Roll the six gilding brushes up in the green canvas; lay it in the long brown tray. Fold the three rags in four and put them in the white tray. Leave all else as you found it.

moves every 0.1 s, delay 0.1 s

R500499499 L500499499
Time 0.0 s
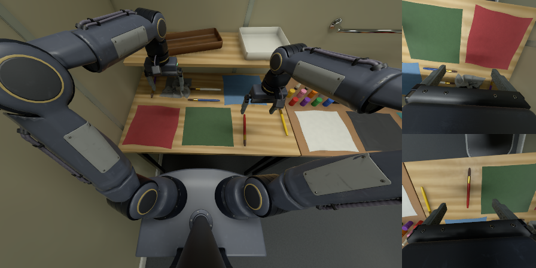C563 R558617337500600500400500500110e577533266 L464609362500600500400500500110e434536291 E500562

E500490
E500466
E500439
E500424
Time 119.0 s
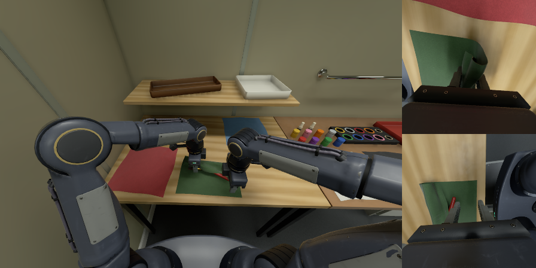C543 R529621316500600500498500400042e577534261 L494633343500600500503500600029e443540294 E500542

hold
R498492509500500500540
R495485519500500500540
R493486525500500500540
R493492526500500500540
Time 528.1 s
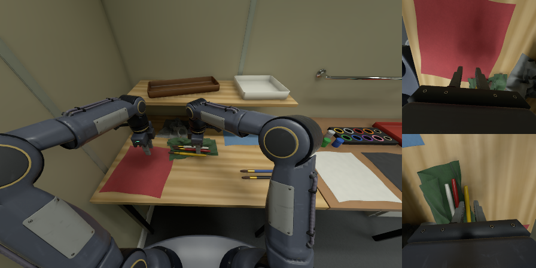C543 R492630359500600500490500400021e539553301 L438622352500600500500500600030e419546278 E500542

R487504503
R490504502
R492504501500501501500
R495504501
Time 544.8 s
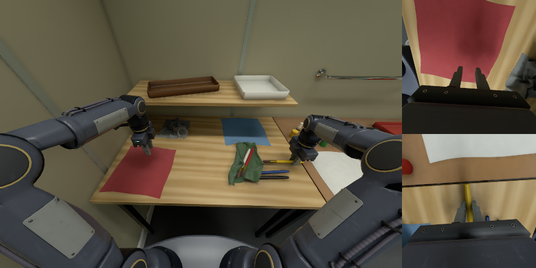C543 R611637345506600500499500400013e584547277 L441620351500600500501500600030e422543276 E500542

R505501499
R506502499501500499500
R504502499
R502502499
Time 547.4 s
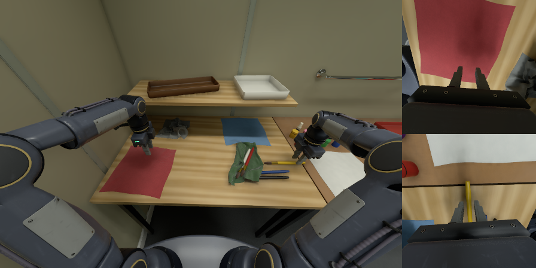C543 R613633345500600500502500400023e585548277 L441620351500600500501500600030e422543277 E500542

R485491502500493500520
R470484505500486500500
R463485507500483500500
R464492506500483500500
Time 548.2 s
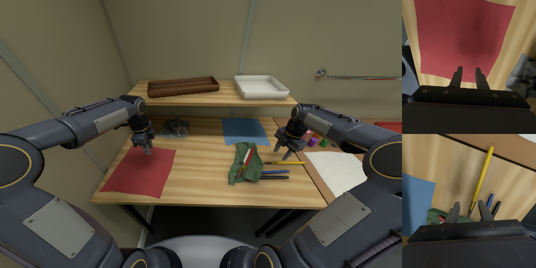C543 R591628350500600500538500407043e581546276 L441620351500600500501500600030e422543277 E500542

R462499509500481500500
R465499509500481500500
R469499507500481500500e492500509
R472499506500482500500
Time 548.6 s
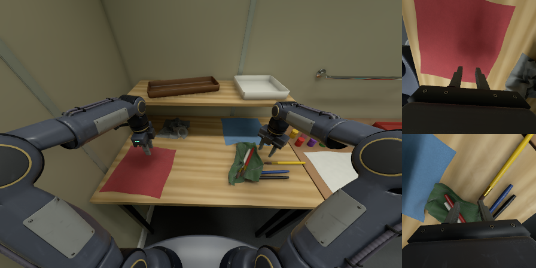C543 R575628354500600500562500422043e579546279 L441620351500600500501500600030e422543277 E500542

R477500506500484501500
R483501505501487501500
R487504503501491500500
R489506502500493500500
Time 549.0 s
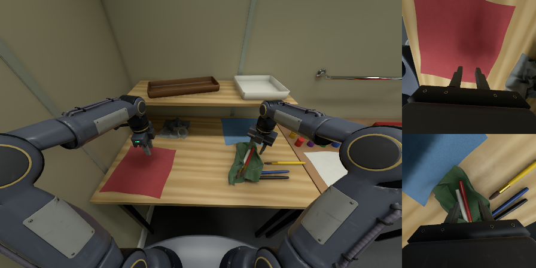C543 R565628357500600500580500440043e576547283 L441620351500600500501500600030e422544276 E500542

R492506502500494500500
R495505502500496500500
R497504500500497500500
R499503500
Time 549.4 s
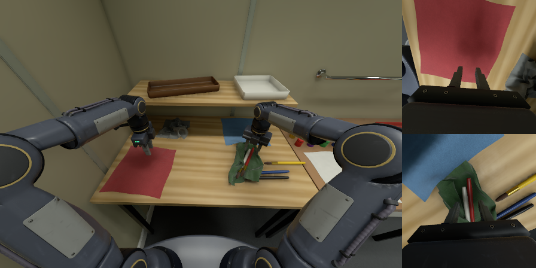C543 R562631358500600500585500447043e576548286 L441620351500600500501500600030e422543276 E500542

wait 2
R500499499
hold
R500499499500500500490
R500500499
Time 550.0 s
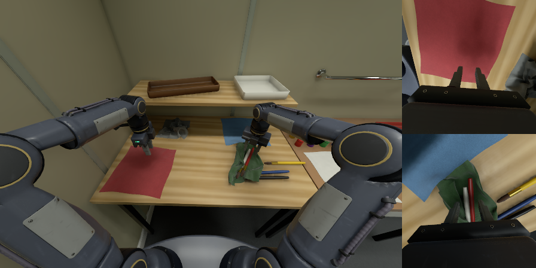C543 R561632359500600500585500448043e576548286 L441620351500600500501500600030e422544276 E500542

R500502499
R501504499
R501505499
R501506500
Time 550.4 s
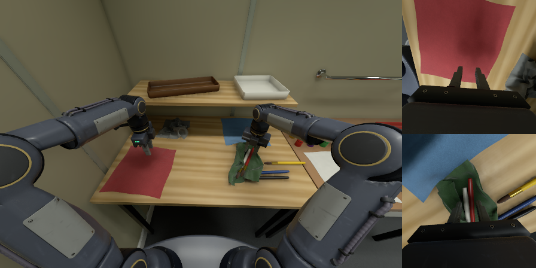C543 R562633359500600500585500448033e576548286 L441620351500600500501500600030e422544276 E500542

R500506500
R500506499
R500505499
R500504499
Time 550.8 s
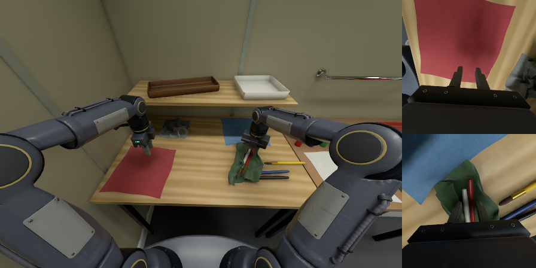C543 R562636359500600500585500448033e576549287 L441620351500600500501500600030e422544276 E500542

R500504499
R500504499
R500503499
hold
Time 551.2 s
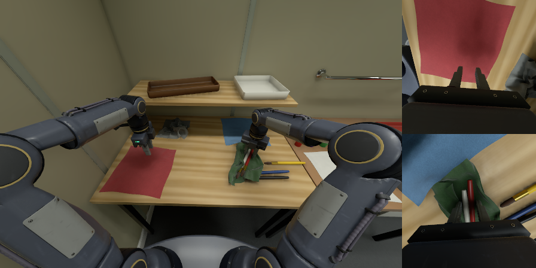C543 R562638359500600500585500448033e576549288 L441620351500600500501500600030e422544276 E500542

R500500499
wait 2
R500499500501500500497
hold
R500500499500500500500
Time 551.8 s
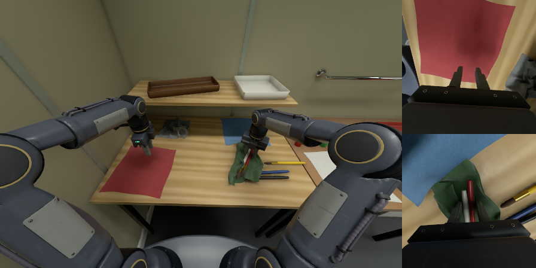C543 R562638359500600500585500448030e576549288 L441620351500600500501500600030e422543276 E500542

R500500499500500500497
hold
R500499499500500500497
hold
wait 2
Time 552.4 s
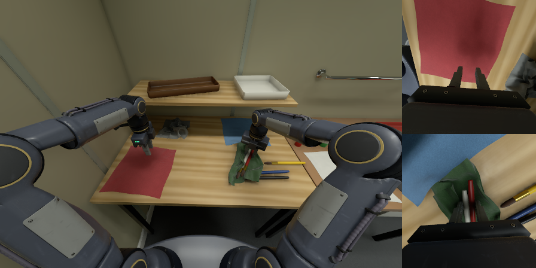C543 R562638359500600500585500448028e576549288 L441620351500600500501500600030e422543276 E500542

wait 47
R501499500500500500495
R501498500
R502496500
R502495500
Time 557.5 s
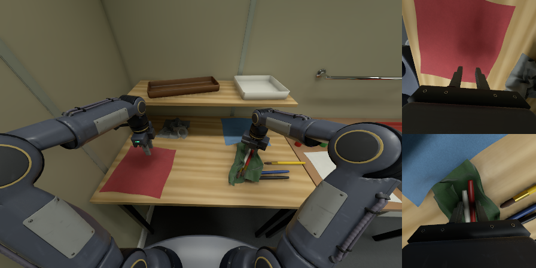C543 R562638359500600500585500448028e576549288 L441620351500600500501500600030e422544276 E500542

R503494500
R503493500500500500504
R503492501
R503493501
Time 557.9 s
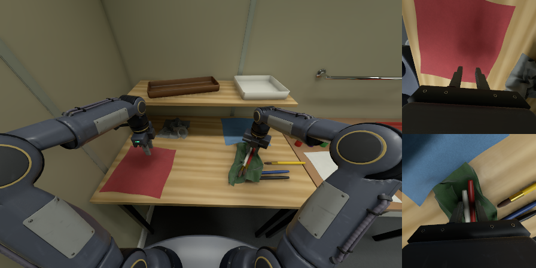C543 R563635359500600500585500448028e577549287 L441620350500600500501500600030e422543276 E500542

R504493501
R504493500
R503494500
R502496500
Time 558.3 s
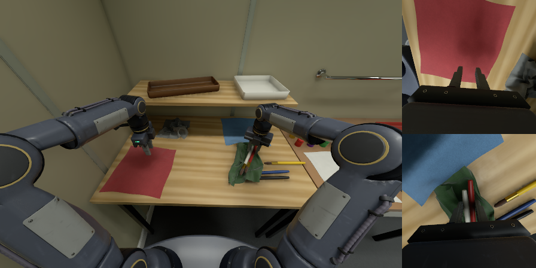C543 R565633360500600500585500448028e577549286 L441620351500600500501500600030e422544276 E500542

hold
hold
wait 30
R501497497500501500500
R504495495500503500500
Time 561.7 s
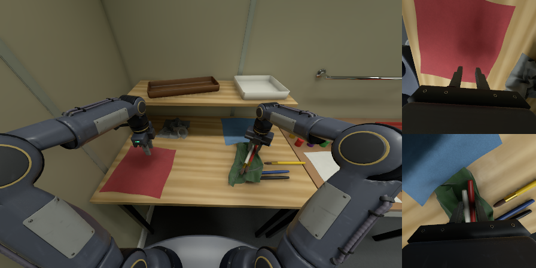C543 R565632360500600500585500447028e577548286 L441620351500600500501500600030e422544276 E500542

R507492492500506500500
R509491490500508500500
R510492488500509500500
R512494486500510500500
